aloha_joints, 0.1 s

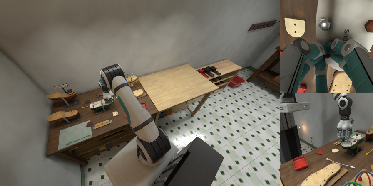R joints 7 58 79 0 42 63, 678 -79 129, 0 0 -100, 34 -94 0, 10, tips 0 -9 144, 10 -2 145, 9 9 146, -17 4 146, -10 -5 145. Torso joints 834. Base. Camera 0 135 978, 49 -45 -75, -68 -74 0
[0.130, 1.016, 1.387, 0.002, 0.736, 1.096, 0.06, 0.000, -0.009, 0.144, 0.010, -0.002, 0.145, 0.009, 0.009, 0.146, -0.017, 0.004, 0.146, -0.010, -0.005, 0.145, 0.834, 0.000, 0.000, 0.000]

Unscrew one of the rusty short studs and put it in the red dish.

[0.134, 1.026, 1.383, 0.001, 0.731, 0.639, 0.04, 0.000, 0.005, 0.135, -0.013, 0.005, 0.128, -0.009, -0.012, 0.127, 0.008, -0.011, 0.128, 0.013, 0.005, 0.128, 0.833, 0.000, 0.000, 0.000]
